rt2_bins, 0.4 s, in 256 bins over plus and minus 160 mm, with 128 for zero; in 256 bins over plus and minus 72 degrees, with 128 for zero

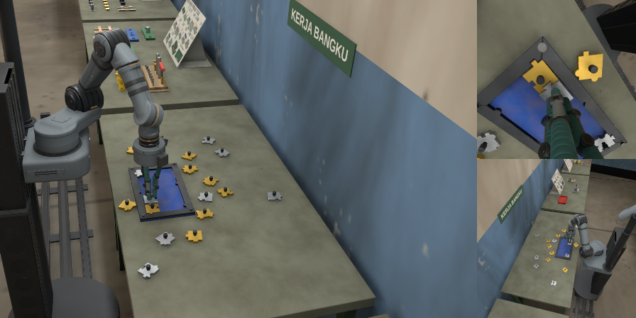R 345 -139 35, 0 1 -100, -99 -11 0, 12. Base. Camera 218 -1612 1074, 24 82 -52, 97 -24 6

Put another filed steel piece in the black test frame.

0 128 127 122 128 128 128 255 128 128 128
